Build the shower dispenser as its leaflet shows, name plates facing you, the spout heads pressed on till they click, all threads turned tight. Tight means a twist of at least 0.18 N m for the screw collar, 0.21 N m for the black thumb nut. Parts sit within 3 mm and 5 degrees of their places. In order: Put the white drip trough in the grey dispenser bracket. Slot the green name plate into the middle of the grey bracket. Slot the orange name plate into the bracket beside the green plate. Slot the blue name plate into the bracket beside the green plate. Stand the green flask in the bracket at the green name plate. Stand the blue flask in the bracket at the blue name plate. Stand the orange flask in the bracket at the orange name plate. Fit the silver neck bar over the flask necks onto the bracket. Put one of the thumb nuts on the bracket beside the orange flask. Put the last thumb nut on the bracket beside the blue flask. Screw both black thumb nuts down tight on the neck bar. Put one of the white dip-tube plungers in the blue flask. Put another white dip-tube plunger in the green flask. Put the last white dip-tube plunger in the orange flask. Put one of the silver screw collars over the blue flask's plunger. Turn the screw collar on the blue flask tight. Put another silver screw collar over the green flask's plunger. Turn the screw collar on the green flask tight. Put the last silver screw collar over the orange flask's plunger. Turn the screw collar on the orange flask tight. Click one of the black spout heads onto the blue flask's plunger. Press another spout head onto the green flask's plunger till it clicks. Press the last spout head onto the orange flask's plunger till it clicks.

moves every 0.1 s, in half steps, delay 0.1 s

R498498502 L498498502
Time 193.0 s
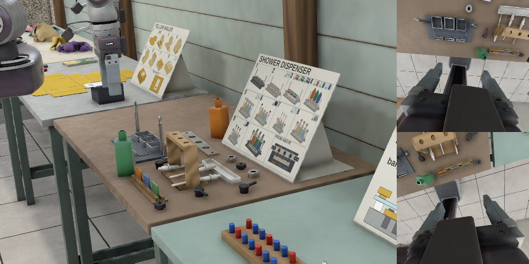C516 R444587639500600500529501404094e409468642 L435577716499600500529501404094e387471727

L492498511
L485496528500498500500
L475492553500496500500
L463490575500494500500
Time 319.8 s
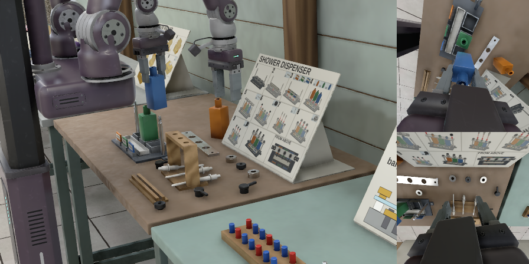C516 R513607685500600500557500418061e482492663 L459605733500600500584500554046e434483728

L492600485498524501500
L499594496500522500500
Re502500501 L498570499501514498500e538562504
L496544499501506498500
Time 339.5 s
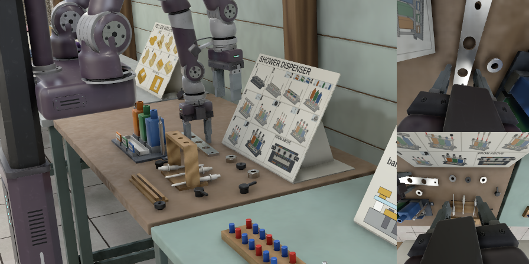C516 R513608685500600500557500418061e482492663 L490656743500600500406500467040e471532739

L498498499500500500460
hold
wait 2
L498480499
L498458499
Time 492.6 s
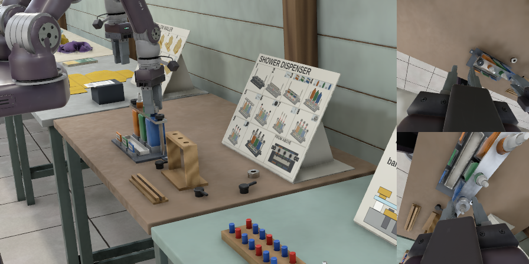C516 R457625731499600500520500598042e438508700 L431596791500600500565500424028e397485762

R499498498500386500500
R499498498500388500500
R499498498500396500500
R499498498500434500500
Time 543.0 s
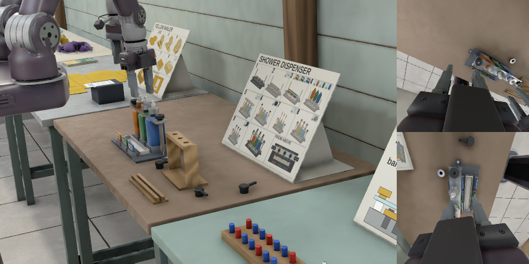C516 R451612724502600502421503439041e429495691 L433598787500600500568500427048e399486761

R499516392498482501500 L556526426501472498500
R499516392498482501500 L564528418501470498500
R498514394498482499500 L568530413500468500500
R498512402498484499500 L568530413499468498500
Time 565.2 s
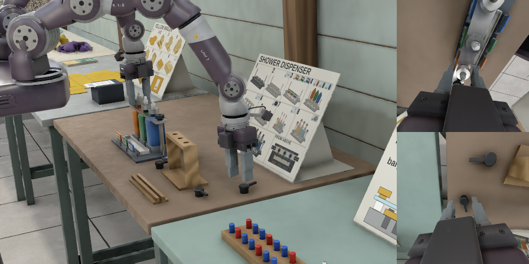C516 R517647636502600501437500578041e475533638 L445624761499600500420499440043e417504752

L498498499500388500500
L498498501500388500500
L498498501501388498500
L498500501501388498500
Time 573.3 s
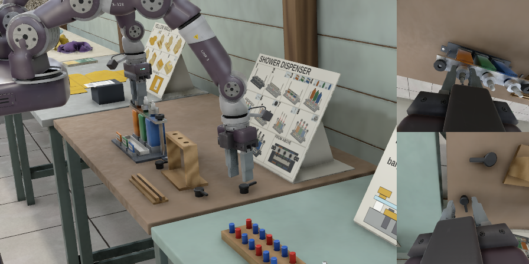C516 R517647636502600501437500578041e474533638 L445625761499600500549501413031e417504752

L496498501500544500500
L496498501500584500500
L495498503500604500500
L495498503499610502500
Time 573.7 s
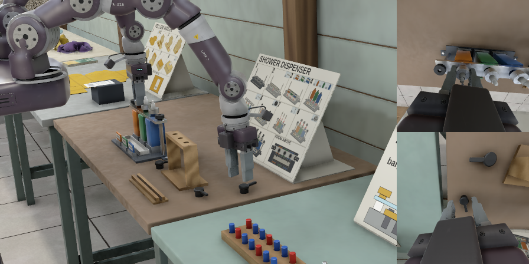C516 R517647636502600501437500578041e474533638 L445625761499600500510500401031e417504752

L495498503499610502500
L495498503500610500500
L495498503500608500500
L495498503500610500500
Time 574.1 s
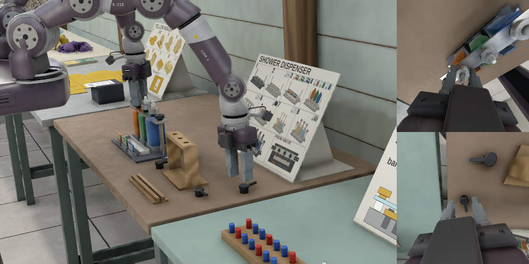C516 R517647636502600501437500578041e474533638 L445625761499600500436500423031e418504752

L495498503500610500500
L497498503500600500500
L497498503500564500500
L497498503500526500500
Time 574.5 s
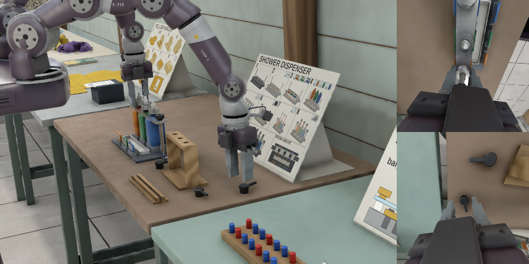C516 R517647636502600501437500578041e474533638 L445625761499600500401499486032e418504752

hold
hold
L496498501500534500500
L496498501500568500500
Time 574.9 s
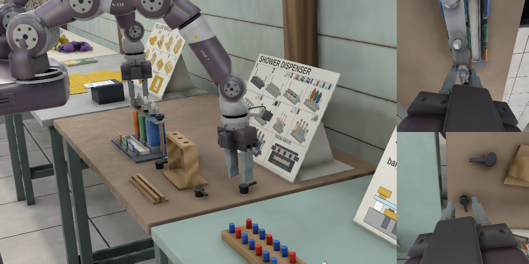C516 R517647636502600501437500578041e474533638 L445625761499600500400499494031e417504752

L496498501500580500500
L496498499500576500511
L496498499500552500500
hold
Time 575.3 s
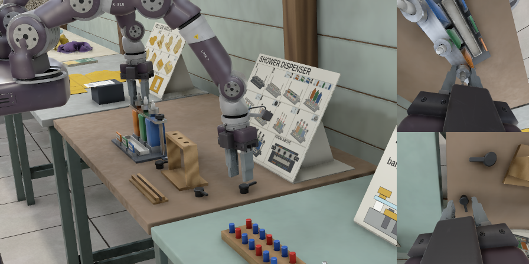C516 R517647636502600501437500578041e474533638 L445625761499600500409499541040e417504752

L498498501500504500500
hold
hold
L498500499500500500460
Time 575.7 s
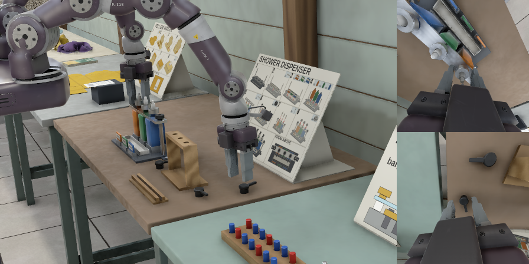C516 R517647636502600501437500578041e474533638 L445625761499600500413499550042e417504752

L498498501500500500460
L496498501500500500469
hold
L496498501500508500500
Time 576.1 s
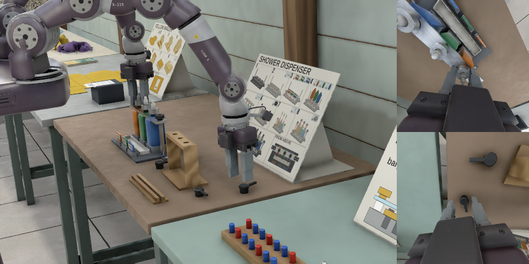C516 R517647636502600501437500578041e474533638 L445625761499600500413499550031e418504752

L496498501500520500500
L496498501500522500500
hold
L496498501500504500500
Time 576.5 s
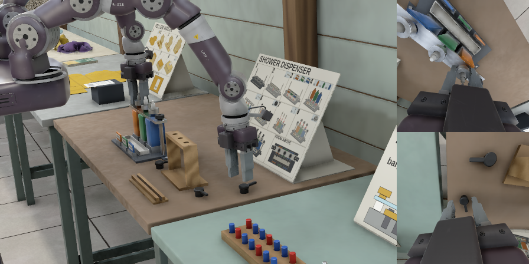C516 R517647636502600501437500578041e474533638 L445625761499600500419499559031e418504752

hold
hold
L496498501500514500500
L496498501500526500500
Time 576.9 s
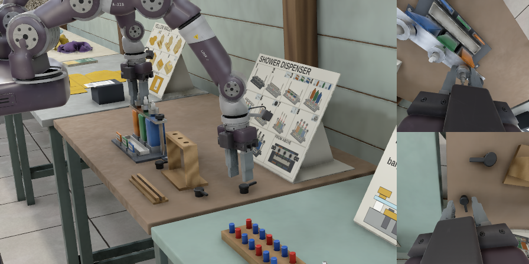C516 R517647636502600501437500578041e474533638 L445625761499600500420499560031e417504752

L496498501500520500500
hold
hold
R502506507499498502500
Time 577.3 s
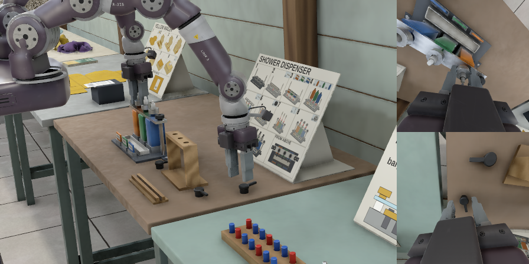C516 R517647636502600501437500578041e474533638 L445625761499600500427499568031e417504752

R507518512497498503500
R506530510498498501500
R501536504
R499532502
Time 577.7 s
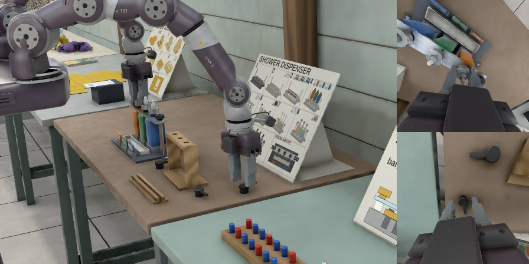C516 R519653638500600500436500577041e476540640 L445625761499600500427499568031e417504752

R498522501
R498510501
hold
hold
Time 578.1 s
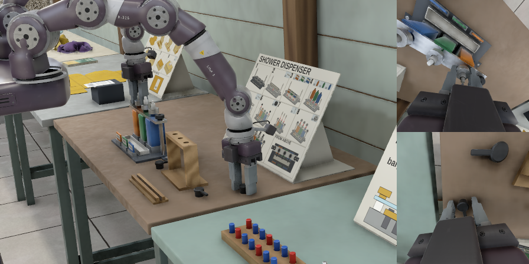C516 R519657638500600500436500577041e476543640 L445625761499600500427499568031e417504752

R496498501500500500460
R496498501500500500460
R498496501500500500469
R498496501
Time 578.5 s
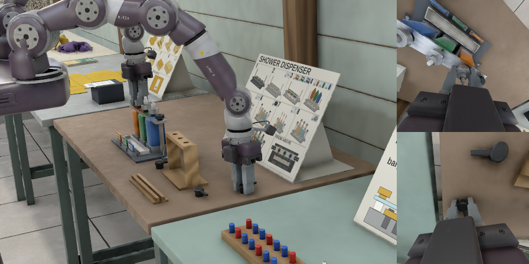C516 R519657638500600500436500577024e476543640 L445625761499600500427499568031e417504752

hold
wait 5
R496476501500496500500 L496498501500502500512
R495452503500490500500 L496498501500498500500
R491428510500480500500 L496498501499478502500
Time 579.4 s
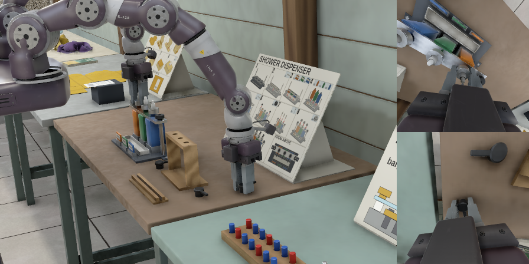C516 R519655638500600500435500576024e476541640 L445625761499600500427499569032e417504752

R484416520500470500500e492462506 L498498501498456501500e509500505
R474414541499464502500 L499500502500444500500
R461424560499464502500 L498498501500444500500
R450442575500462500500 L498480501500464500500
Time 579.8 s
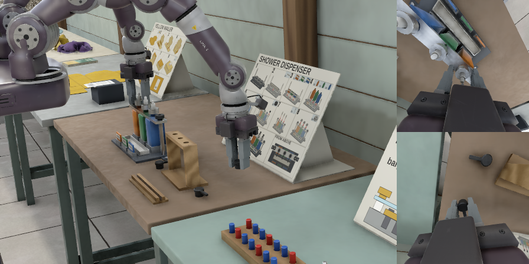C516 R515637644501600500419501559024e469523645 L445625761499600500409499542043e418504752

R446460585499462502500 L496460501500486500500
R442470590499462502500 L498444499500492500500
R442472590501462502500 L498438501500486500500
R442474590502462501500 L493448509500476500500
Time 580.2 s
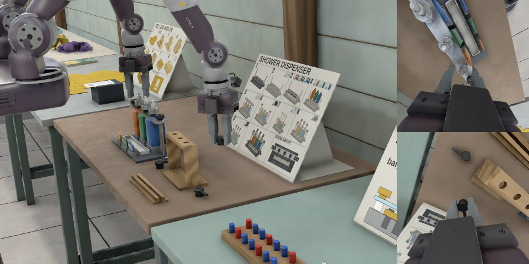C516 R504629662501600499406501534024e463513656 L445616761499600500404499528043e413496750

R442474590502462501500 L488466515500468500500
R444474590501462502500 L484480520500466500500
R444474590501462502500 L482490526499464502500
R442474590502462501500 L479500530499464502500
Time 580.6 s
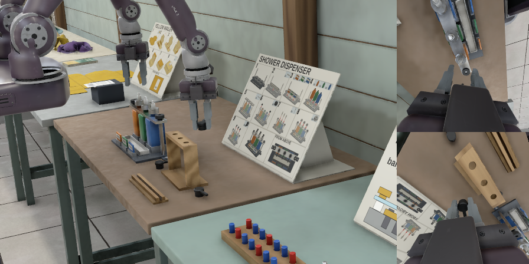C516 R492624680501600500400501507024e455507668 L443609765499600500400499505043e409493752

R442474590500462500500 L480506528500464500500
R442474590499462502500 L481512524502464501500
R442474590501462502500 L483518522502464501500
R442474590501462502500 L488524515502466501500
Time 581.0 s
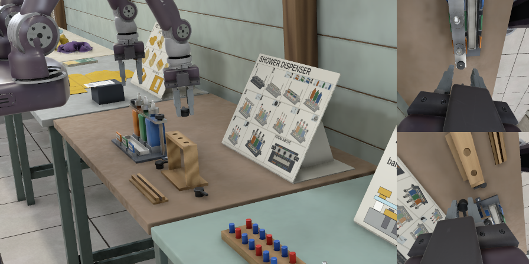C516 R480618699501600499402501479024e446502678 L439611771498600499403498478043e408494756

R443474588502462501500 L492524508500470500500
R443474588502462501500 L497518503500478500500
R443474588502462501500 L498512499500486500500
R446476585501464502500
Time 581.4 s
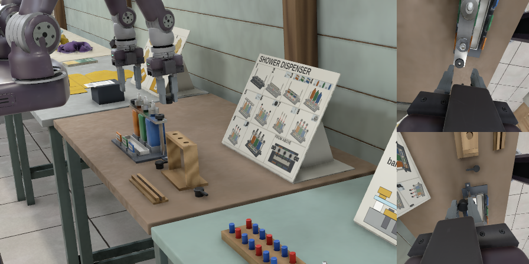C516 R469614715501600500410501456024e439501685 L438616773498600499408498460043e410497758

R452478576501468502500
R464484556502476501500
R476488535500478500500
R487492517500458500500
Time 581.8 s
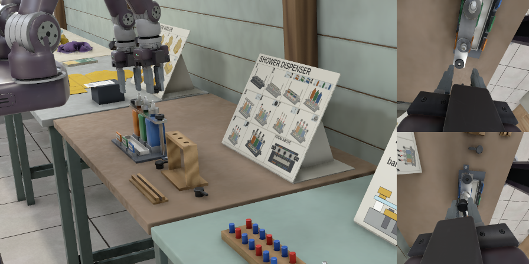C516 R459609732501600500423501436024e432500692 L437617773498600499409498458043e410497758

R496496505500432500500
R499500498500418500500
R499500498500416500500
R499498498500416500500
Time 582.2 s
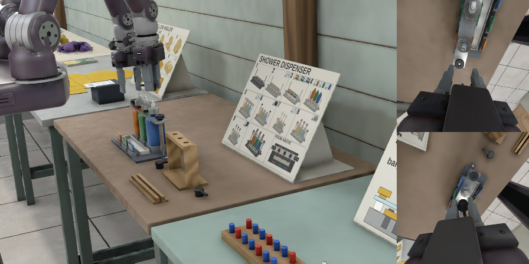C516 R458609733501600500464501407024e431500693 L438617773498600499409498458043e410497758

R499498498498416499500
R499498498498416499500
R499498498500422500500
R499498498500452500500
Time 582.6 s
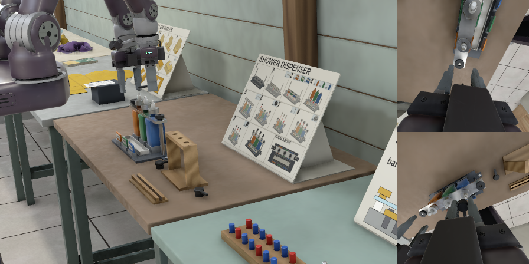C516 R458609733500600500525500403024e431500693 L438617773498600499409498458043e410497758

R499500498500482500500
hold
hold
hold
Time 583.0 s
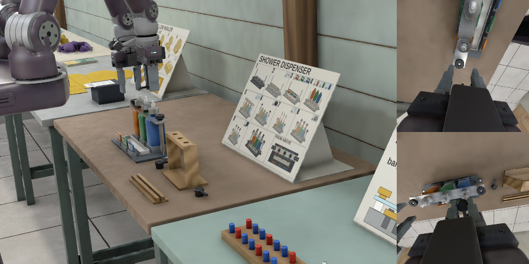C516 R458609733500600501539500408024e432500693 L438617773498600499409498458043e410497758

hold
R499498496
L499498496
hold
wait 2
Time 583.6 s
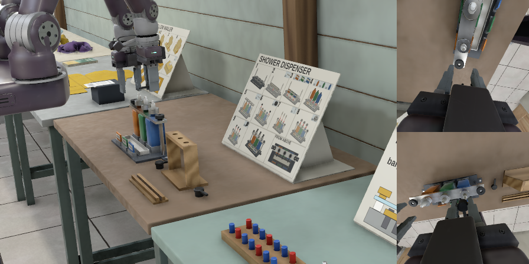C516 R458609733500600501538500408024e432500693 L438617772498600499409498458043e410497758

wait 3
R496512493500498500500
R494526490499496502500
R493530488499496502500
R494522490
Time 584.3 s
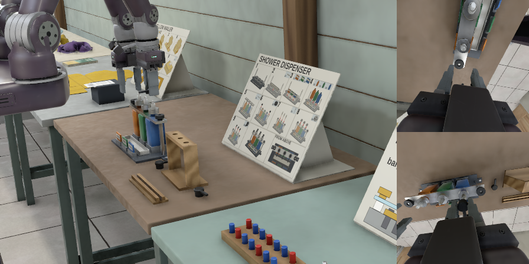C516 R457613732499600500540500409024e433503694 L438617772498600499409498458043e410497758

R496514493
R499506498
R498502499
R499502498
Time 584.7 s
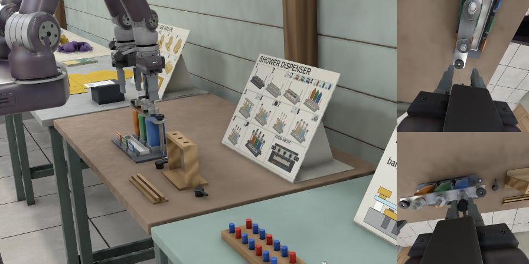C516 R457616731499600500541500409024e433504694 L438617772498600499409498458043e410497758

R499504498
R499504498
hold
hold
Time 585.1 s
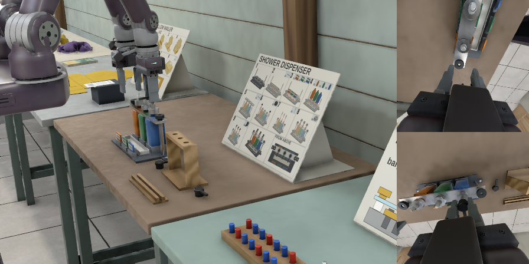C516 R457616731499600500541500409024e433504694 L438617772498600499409498458043e410497758

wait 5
R499506498
R499510498
R499512498
R499516498
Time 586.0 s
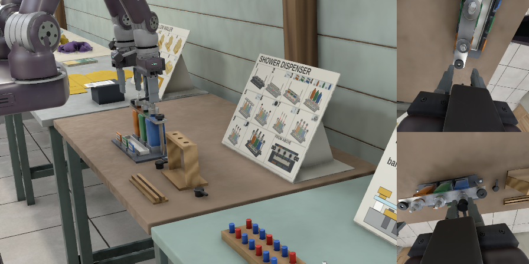C516 R457617731499600500541500409024e433505695 L437617772498600499409498458043e410497758

R499518498
R499518498
R497512497
hold
R497508497
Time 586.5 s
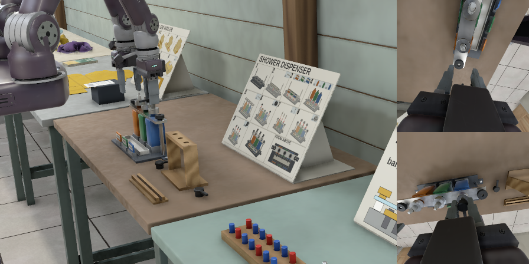C516 R457618731500600500541500409024e434506695 L438617772498600499409498458043e410497758

R497504497
R497500497
R497496497
hold
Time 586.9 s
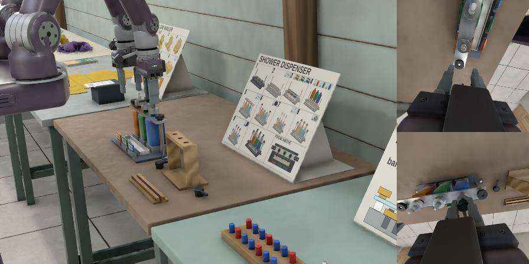C516 R457618731499600500541500409024e434505695 L438617773498600499409498458043e410497758

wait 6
R497498497
R497502497
R497506497
R499510498
